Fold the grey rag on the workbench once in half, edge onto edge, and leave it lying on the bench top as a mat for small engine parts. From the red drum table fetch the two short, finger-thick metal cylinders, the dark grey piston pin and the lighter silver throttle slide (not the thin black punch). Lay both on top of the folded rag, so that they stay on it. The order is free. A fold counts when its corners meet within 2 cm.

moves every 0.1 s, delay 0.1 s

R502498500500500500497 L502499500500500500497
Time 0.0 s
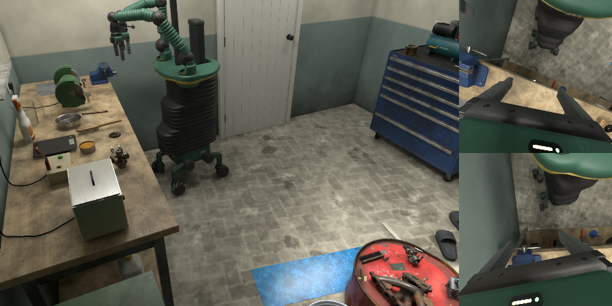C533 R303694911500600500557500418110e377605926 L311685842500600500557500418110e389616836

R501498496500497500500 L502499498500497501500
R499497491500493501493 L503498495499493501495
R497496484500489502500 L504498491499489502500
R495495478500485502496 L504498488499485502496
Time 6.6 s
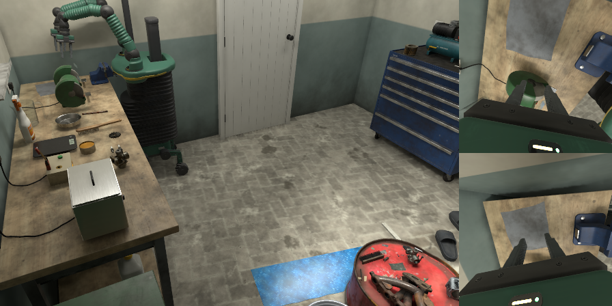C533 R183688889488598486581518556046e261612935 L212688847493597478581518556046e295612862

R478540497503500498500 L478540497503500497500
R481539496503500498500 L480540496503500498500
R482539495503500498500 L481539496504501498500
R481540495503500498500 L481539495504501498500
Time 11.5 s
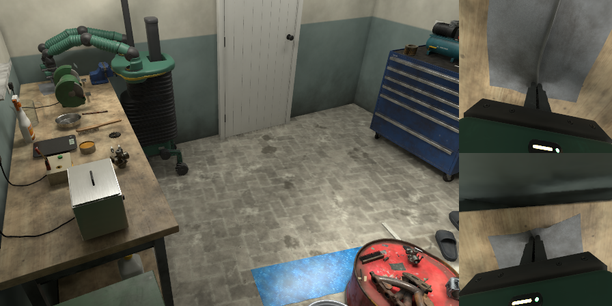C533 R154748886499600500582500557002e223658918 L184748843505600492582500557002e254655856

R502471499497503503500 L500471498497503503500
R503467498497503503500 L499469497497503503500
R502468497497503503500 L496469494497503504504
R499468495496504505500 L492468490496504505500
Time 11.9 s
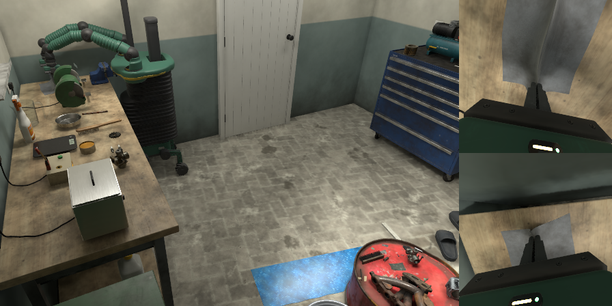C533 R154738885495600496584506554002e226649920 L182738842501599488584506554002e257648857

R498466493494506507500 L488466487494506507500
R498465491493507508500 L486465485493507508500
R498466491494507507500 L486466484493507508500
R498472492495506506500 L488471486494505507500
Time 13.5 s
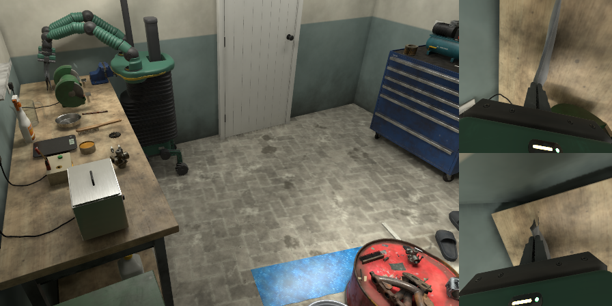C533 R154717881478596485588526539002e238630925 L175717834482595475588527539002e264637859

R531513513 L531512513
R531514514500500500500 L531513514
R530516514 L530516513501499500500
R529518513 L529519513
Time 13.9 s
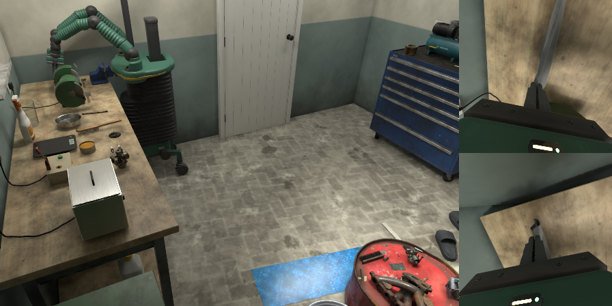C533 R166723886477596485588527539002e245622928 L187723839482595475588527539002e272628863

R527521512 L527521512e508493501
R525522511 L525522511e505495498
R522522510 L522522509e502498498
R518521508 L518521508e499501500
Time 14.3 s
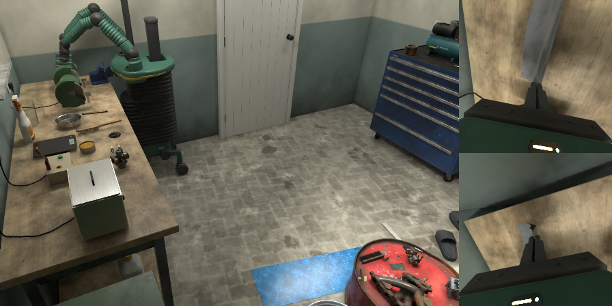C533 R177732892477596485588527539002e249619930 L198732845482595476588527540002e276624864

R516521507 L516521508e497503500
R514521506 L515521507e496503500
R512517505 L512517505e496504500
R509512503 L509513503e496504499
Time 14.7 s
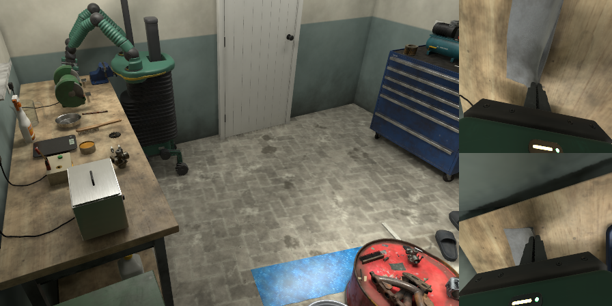C533 R184742895477596485588527539002e248620930 L205742848482595476588527540002e276624864

R506506502 L506507502e497503498
L503501501
hold
hold
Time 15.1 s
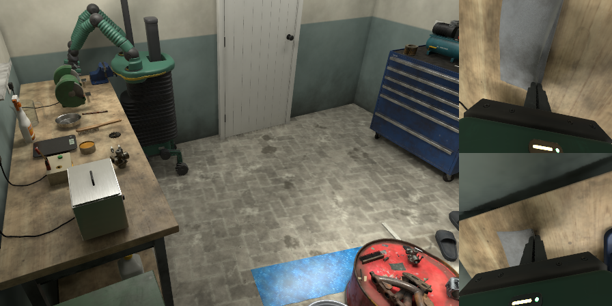C533 R186746896477596485588527539002e247620930 L207746849482595476588527540002e275625864

hold
hold
R501499499
R500499499 L500499499
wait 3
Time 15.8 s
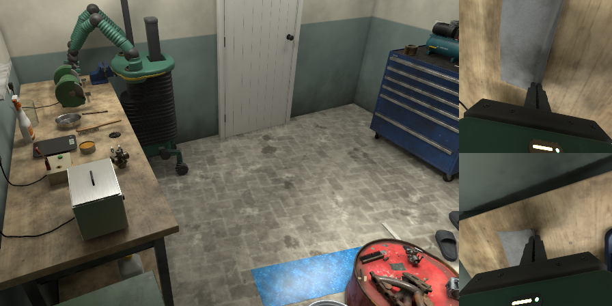C533 R186746896477596485588527539002e247621930 L207746849482595476588527540002e275625864

R503498501500500500510 L503498501500501500510
R504497502500500500522 L504497501499501500521
R506496502 L506496502
R509494503499499500506 L509494503500500500511
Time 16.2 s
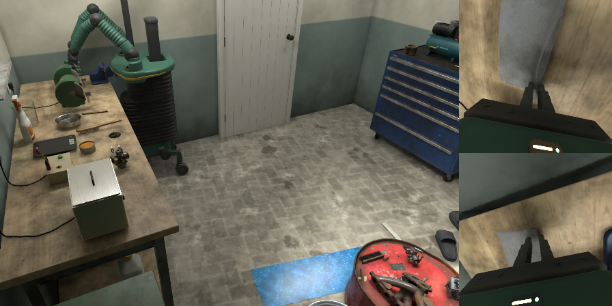C533 R186746896478596485588527539019e247620930 L207746849482595476588526539012e275625864

R512490505 L513490505
R515483507 L515483507e515488498
R516472507 L516473507e521484496
R516463507 L516463506e526481496
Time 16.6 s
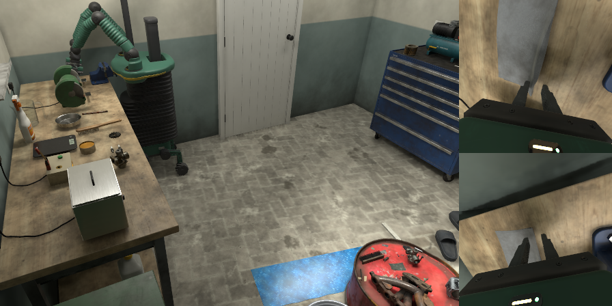C533 R191742898478596484588527539030e252617933 L212742851482595476588527539031e280621865

R517456507 L518456507
R521453509501500500500 L520453509500500500500
R524452511 L524452511
R528452513 L528452512
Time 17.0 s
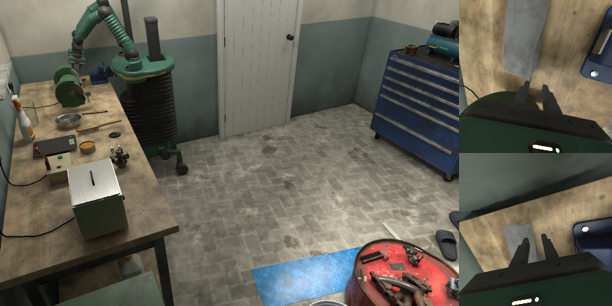C533 R197727901477596484588527539030e267609940 L217727854481595476588527539031e294612864

R534457515 L534458515
R538465517 L538465517
R535476516 L536475516
R528484513 L529484513
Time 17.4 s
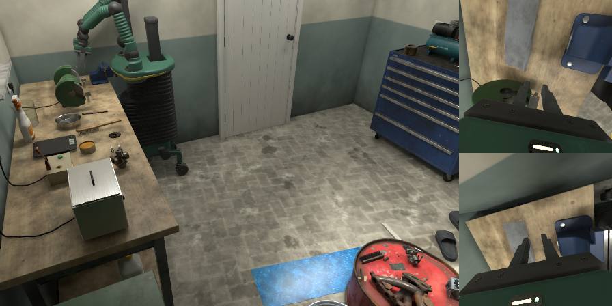C533 R211707908477596484588528539030e289605950 L232707861481595476588528538031e313606863

R516492507 L516493507
L505498502
hold
hold
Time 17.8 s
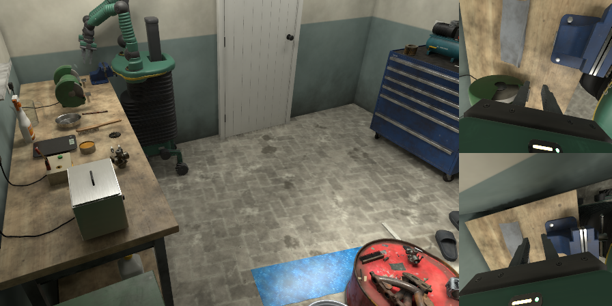C533 R219703912477596484588528539030e298606955 L240703864481595476588528539031e321605862

hold
L502498500
R502498500 L502498500
R502498500 L502498500
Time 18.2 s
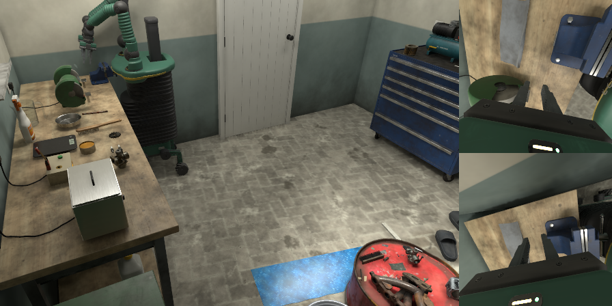C533 R219703912477596484588527539030e298606955 L240703864482595476588527539031e321605862

hold
hold
L492504496
L481511492
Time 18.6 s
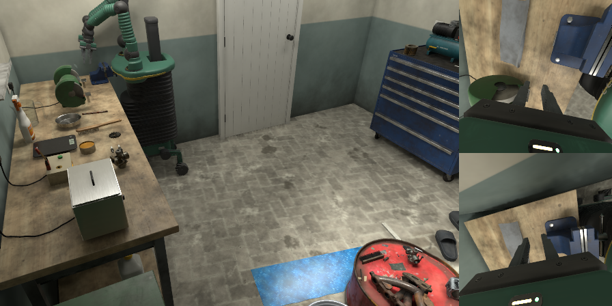C533 R219703912477596484588527539030e298606955 L240703864482595476588527539031e321605862

R500499500 L470518487
L464523484
L460524483
L460524483
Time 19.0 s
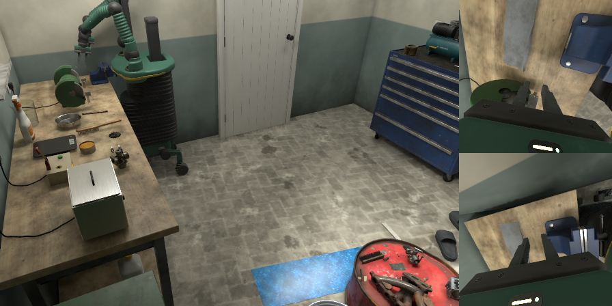C533 R219703912477596484588527539030e298606955 L228710859482595476588526539031e308608863

L461524483
L461524483
L460524483
L461525483
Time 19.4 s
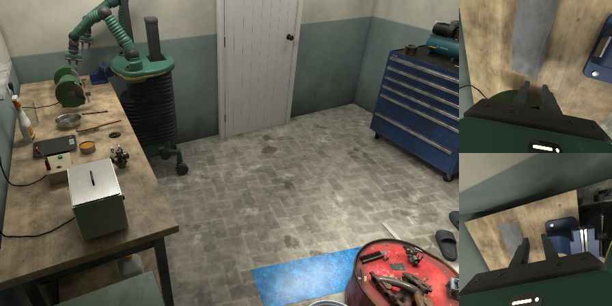C533 R219703912477596484588527539030e298606955 L211721852483595476588526539031e289615863

L467527486
L475528489
L485529493
L492528496
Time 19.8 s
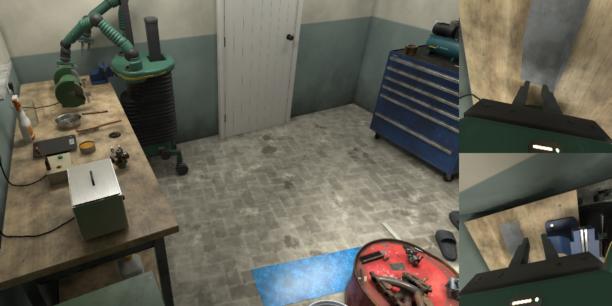C533 R219703912477596484588527539030e298606955 L198732846483595476588526539031e275625861

L500522500
L507515503
L512507505
L514501506
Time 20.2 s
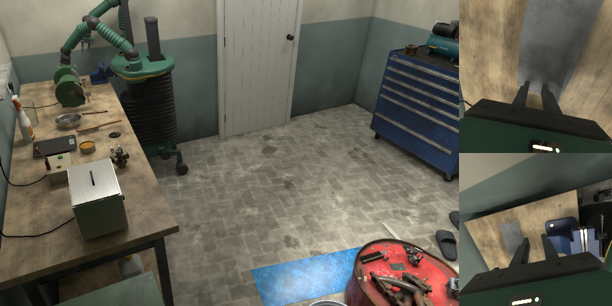C533 R219703912477596484588527539030e298606955 L196744845482595476588527539031e270630862

L514499506500500500500e506494500
L513499506
L511499504
L508499503
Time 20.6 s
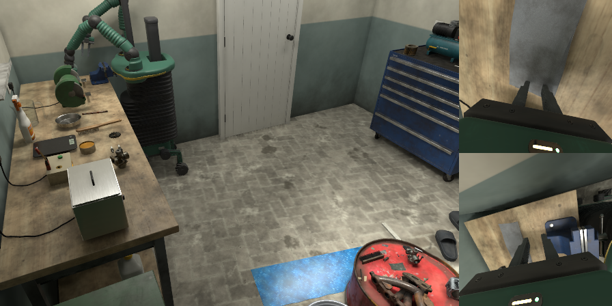C533 R219703912477596484588527539030e298606955 L201745848482595476588527539031e272628863

L505498502
hold
hold
hold
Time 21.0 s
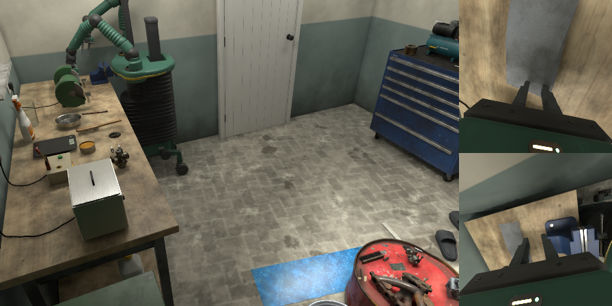C533 R219703912477596484588527539030e298606955 L203745849482595476588527539031e273627864

hold
hold
L500500499
hold
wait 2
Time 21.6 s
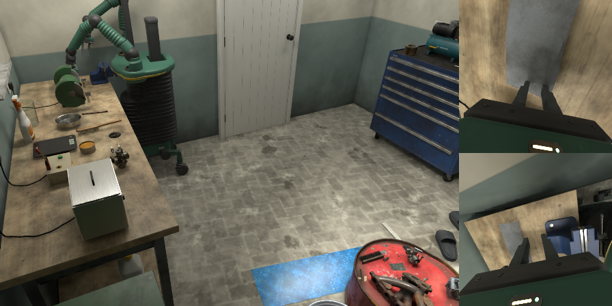C533 R219703912477596484588527539030e298606955 L203745849482595476588527539031e273627864

L505499501
L508500503
L508500503
L508500503
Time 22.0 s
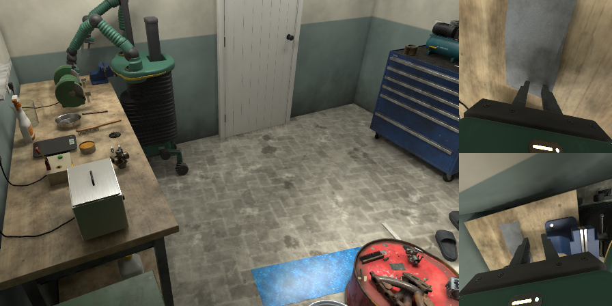C533 R219703912477596484588527539030e298606955 L204745850482595476588527539031e274626864

L509499503
L508499503
Le501499497
hold
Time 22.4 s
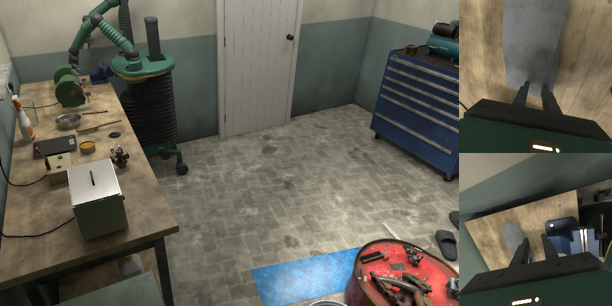C533 R219703912477596484588527539030e298606955 L207746851482595476588527539031e275625865

hold
hold
L501494500500500500497
L501489500500500500491
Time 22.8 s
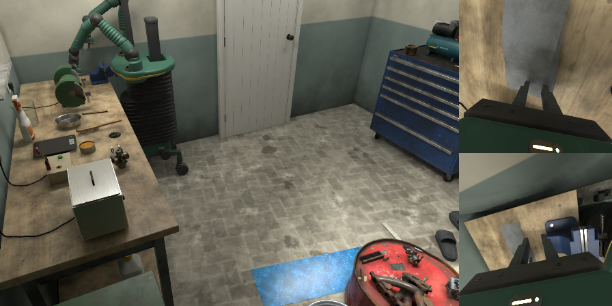C533 R219703912477596484588527539030e298606955 L207746851482595476588527539031e275625864

L504486500502499499500
L508485501503498497487
L515488503505497494500
L521492505508496491492
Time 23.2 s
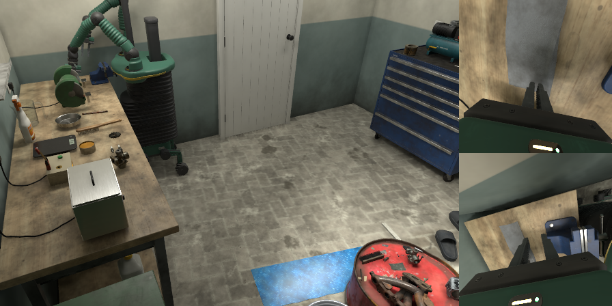C533 R219703912477596484588527539030e298606955 L209740852485596478588523541007e278623862

L521495505508496491500
L517497504506497493500
L510498503503498496500
hold
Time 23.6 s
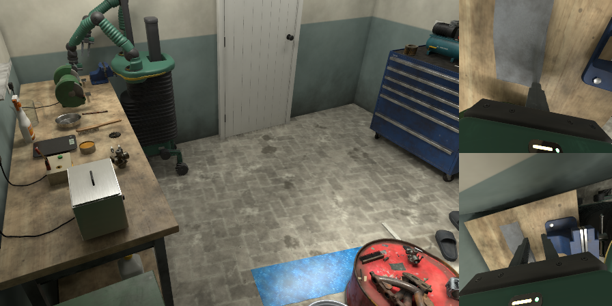C533 R219703912477596484588527539030e298606955 L217739853497599487588509547000e279621858

hold
hold
L500508498501500500500
L499516497501500499500
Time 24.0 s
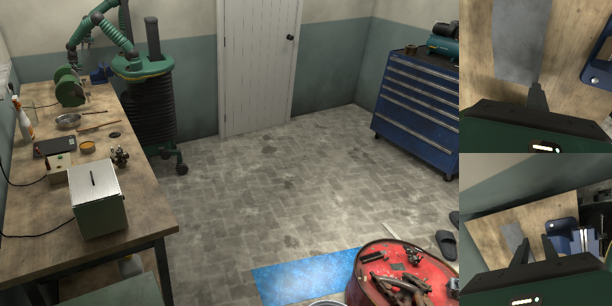C533 R219703912477596484588527539030e298606955 L217739854497599487588508547000e279621858

L501516499
L502512501
L504509502
L505507502
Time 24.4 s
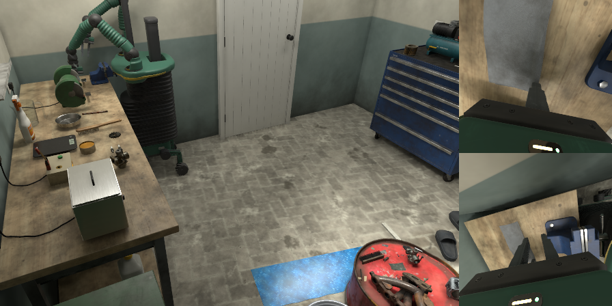C533 R219703912478596484588527539030e298606955 L217746853499599488588507548000e276625857

L504504501
hold
hold
hold
L501496500500500500511
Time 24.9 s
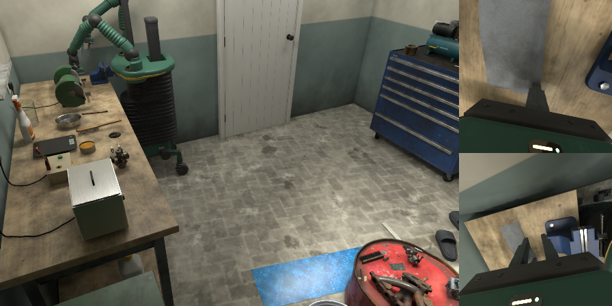C533 R219703912477596484588527539030e298606955 L218748854498599488588507547000e275625858

L500488500
L499480499500499500532
L493482496501498500500
L486489493502497499529
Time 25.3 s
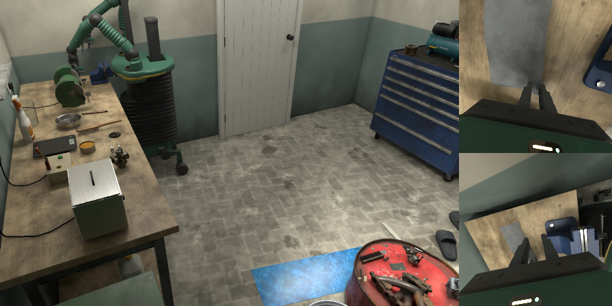C533 R219703912478596484588527539030e298606955 L217744854499599488587507548025e277624858

L482496491502497498500
L480498490503497498530
L479499490503496499500
L480499490502496499520
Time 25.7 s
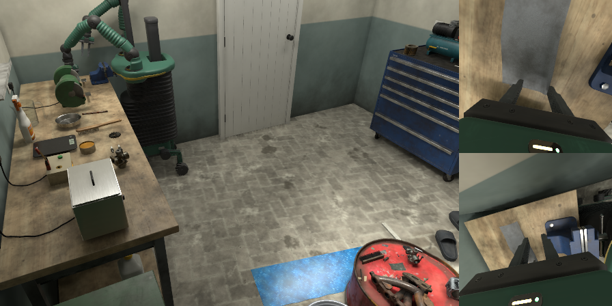C533 R219703912477596484588527539030e298606955 L211741851501600491586504551061e273627855

L484499492502497499500
L489498494502498500500e492510491
L494498496e496506493
hold
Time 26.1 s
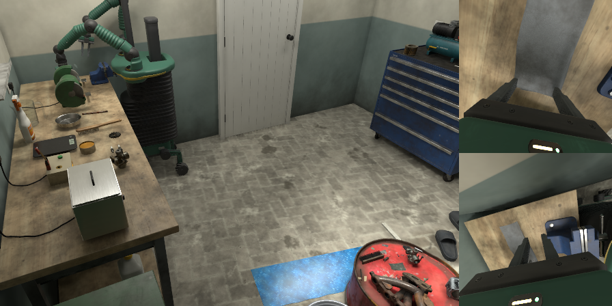C533 R219703912477596484588527539030e298606955 L203741847503600495583500556088e268633851

hold
hold
hold
L501504500
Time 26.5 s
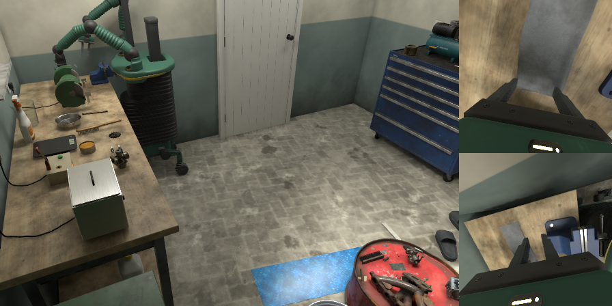C533 R219703912477596484588527539030e298606955 L202741846503600495583500556088e268634851

L501508499501500499500
L501510499
L500509499
L500508500
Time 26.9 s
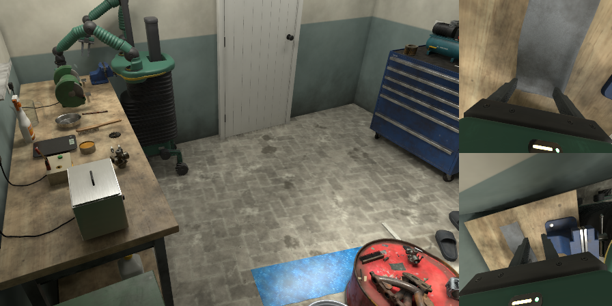C533 R219703912477596484588527539030e298606955 L202744846504600496583499556088e266635850

L501505500501500500500
L501502500
hold
hold
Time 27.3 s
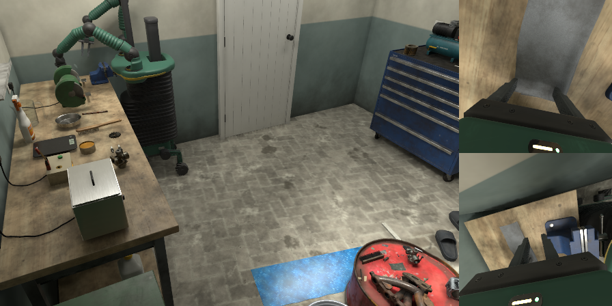C533 R219703912477596484588527539030e298606955 L202747846504600497583498556088e265637850

hold
L501500500
L501502500
L501503500
L502502500
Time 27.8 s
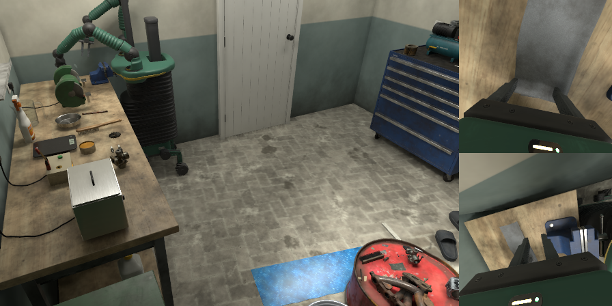C533 R219703912477596484588527539030e298606955 L201748846504600497583498556088e265637850

L502501500
hold
L502501500500500499492
L503501501
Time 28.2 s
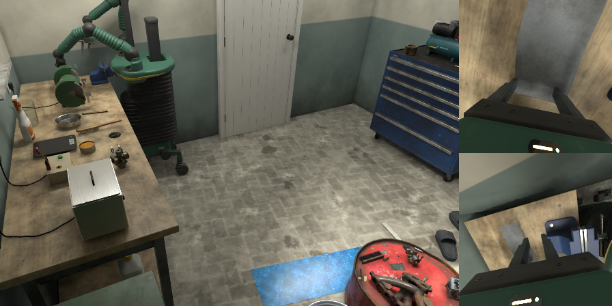C533 R219703912477596484588527539030e298606955 L201748846503600496583499556088e265637850

L504501501500500499490
L505501502
L505501502500500499495
L505500502
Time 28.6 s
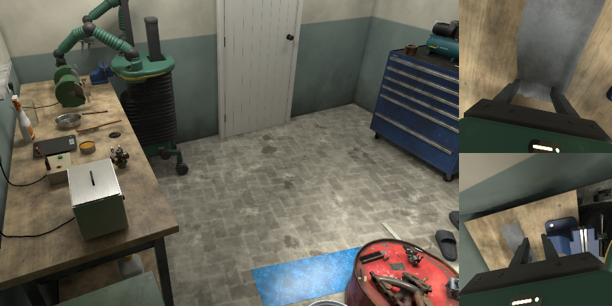C533 R219703912477596484588527539030e298606955 L202748847504600496583499556071e265637850

L505501501
hold
hold
hold
L502488500
